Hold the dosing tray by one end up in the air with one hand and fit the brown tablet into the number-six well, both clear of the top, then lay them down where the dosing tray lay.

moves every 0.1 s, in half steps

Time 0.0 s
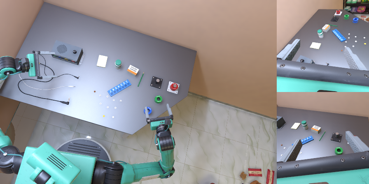C571 R566782316490537592599491515110e591846230 L429776365589540524509536407110e316811316

R499498498 L499498498
R499496498 L499494498
R499486498e500488500 L499486498e501490502
R499474496e500476500 L499476496e500478500
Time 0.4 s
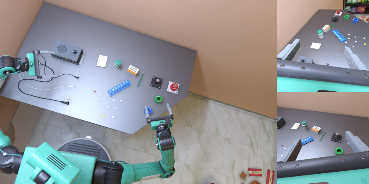C571 R566780316490538592599492515110e591844231 L429774365589540524509536407110e316810316

R499464496e500466500 L499464496e500466500
R498456497e503458500 L498456497e502460503
R499446498e507446502 L499446498e505456506
R499448498e506450501 L499450498e504456505
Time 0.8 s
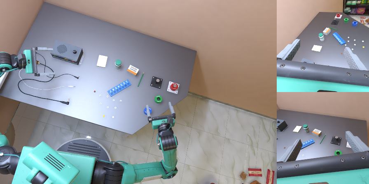C571 R566770316490538592599491514110e592835231 L429764365589539524509536407110e317801316

R499456498e500458500 L499456498e501458502
R499458498e497460500 L498458497e500460500
R498454497e500456500 L498454497e501458502
R499456496e500460500 L499458498e501460502
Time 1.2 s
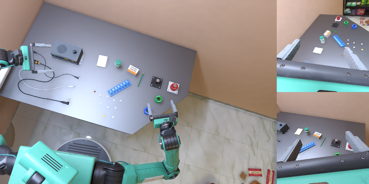C571 R566761316490538592599491515110e592825231 L429754365589540524509536407110e317792316

R500456497e500460500 L499458498e501460502
R499458498e500458500 L500458497e501460502
R499456498e500458500 L499456496e501460502
R498456497e500458500 L498456497e501460502
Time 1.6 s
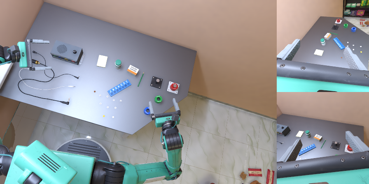C571 R566751316490538592599492515110e592816231 L429745365589540524509536407110e317782316

R498458497e500460500 L499458498e501460502
R498460497e500462500 L499460498e501462502
R499460498e500460500 L499460498e501462502
R499460498e500462500 L498460497e501462502
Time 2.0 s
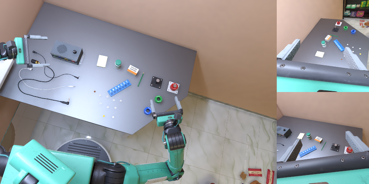C571 R566743316490538592599491515110e592807231 L429737365589540524509536407110e317774316

R500460497e500462500 L498460497e501464502
R499460496e500462500 L498462497e501464502
R498466497e496468498 L499466498e500466500
R498476497e490478497 L499474498e498470497
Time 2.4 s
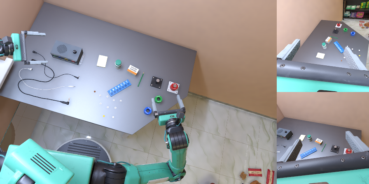C571 R566735316490538592599492515110e592799231 L429729365589540524509536407110e316765316

R499486498e493490500
Re500496503 L499496496
R499498498
L499496498
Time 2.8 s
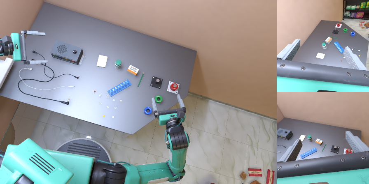C571 R566735316490538592599492515110e591798231 L429729365589540524509536407110e316763315

hold
R498498497
R494508505499494498500 L504508495500498500500
R487522517498486497500 L510526493498496501500
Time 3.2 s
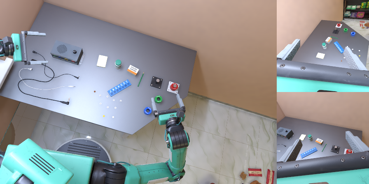C571 R565736317487538591598491518110e590799231 L430730364588540525510536407110e316764315

R483536527497478492500 L517544490494494502500
R478548538496472491500 L522558486492494503500
R476556542496468491500 L525566484492492503500
R474560542495466489500 L528572484492492503495
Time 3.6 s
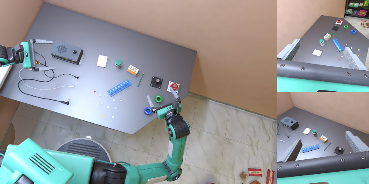C571 R561748326470543585591485539110e588803231 L435744362586543527514531406108e316767314

R472562543493466490500 L528572484492492503500
R473564545493466490494 L528574484492490503491
R473562545495464489500 L528574484492490503500
R474564542495464489494 L528574484492492503491
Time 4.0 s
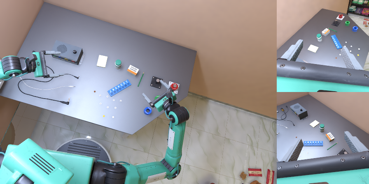C571 R555762336453550573576481562100e587804234 L442760359583547531520526406088e317773313

R474564542495466489500e495500534 L529572486492492503500
R474564542495466489496e494500542 L528574484492490503492
R474564539493464488500e493498548 L527574485492490503500
R474564539493464488496 L527574485492492503491
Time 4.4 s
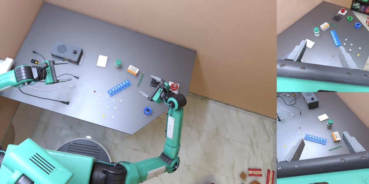C571 R550777346440558555555479581092e585804241 L448776356580550533526521406071e321781313

R474564539493466490500 L529574486492492503500
R476566538493466490497 L529574486491490504491
R476566535495466489500 L528574487491490504500
R476566535493464488496 L528576487492490503491
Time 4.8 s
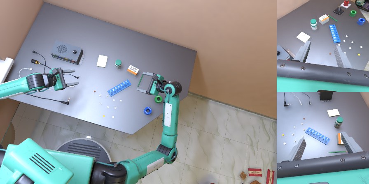C571 R545792354433565535530481593085e583803253 L455793354576555535532515407053e327791312

R476566535493464488500e473498567 L529574489492492503500
R478568534495466489496e470500567 L529574489491492502491
R476568532495466489500e469496563 L527574490491490502500
R477568529493466488496e469490565 L527574490492490503491
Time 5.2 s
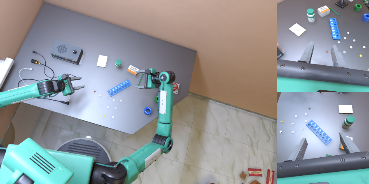C571 R541808362431572513502484599077e577802266 L462810352573558536538510408035e334801309

R477570529493466488500e469486565 L528574491494490505500
R477570527495466489500e478474561 L528574491492492503500
R479570525496466488500e475472561 L528574494492492503500
R481572521495466486500 L528572497492490503500
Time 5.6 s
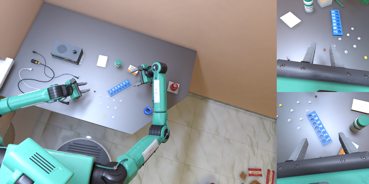C571 R536824368437577492475490596077e571798279 L468826351568562538544506410034e342810306

R479574518493466488500 L529576496492490503500
R478574514493466488500 L529574499492492503500e540530490
R480568507495468489500 L526566501492492503500
R483558500496472491500 L521556505494492502500
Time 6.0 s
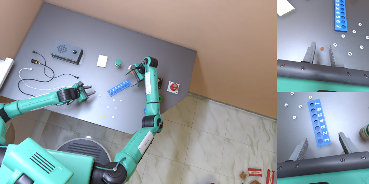C571 R532840371447581473451497587077e561795291 L475842352565566538549501413034e350817303

R489544495498480491500 L515542504496494501500
R492530493500486493500 L512526503497496502500
R495516494500492497500 L506514501
L502504499
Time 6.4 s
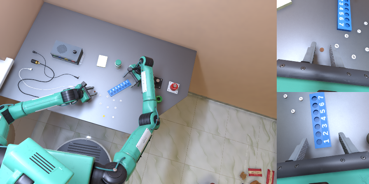C571 R531846370453582468443500582077e557795295 L477847353563568538552500414034e355820302

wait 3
R498498497
hold
L496496498
hold
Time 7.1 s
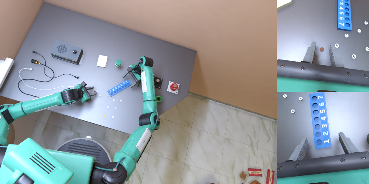C571 R531846370453582468444500583077e557795295 L477847353563568538552500414034e354820302

hold
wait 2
R498502497 L502500499
R496504495499502498500 L502502499500500500497
R497506492 L502504499
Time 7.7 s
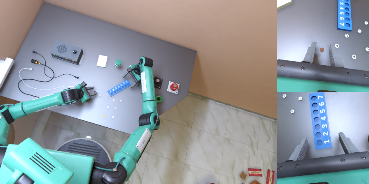C571 R530847370453582468444500583077e557795294 L477848353563568538552500414031e355820302

R497506492500502500495 L502504499499500498496
R498508494 L502504499
R498508497500502500491 L500504500
R498508497 L500504500
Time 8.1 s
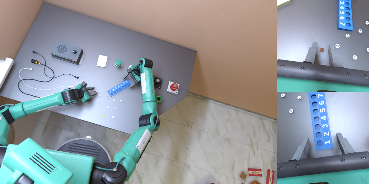C571 R530850369452582468445500584067e557796294 L478849353563568538552499414029e355821302

R496506495500500500497 L502504499500500500495
R498506497 L500504497
R498504497 L500502497
L499504498
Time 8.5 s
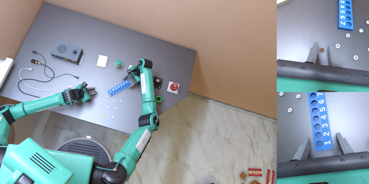C571 R530851369452582468445500584064e557797293 L478850353563568538552499414024e356821301

L500504500
R500498497 L502504499
L502504499
L500506497
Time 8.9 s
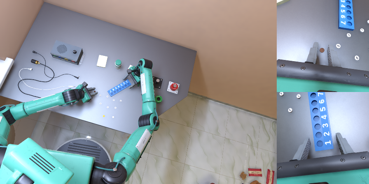C571 R530851369452582468445500584064e557797293 L478851353563568538552500414024e356821301

L499498498
hold
hold
hold
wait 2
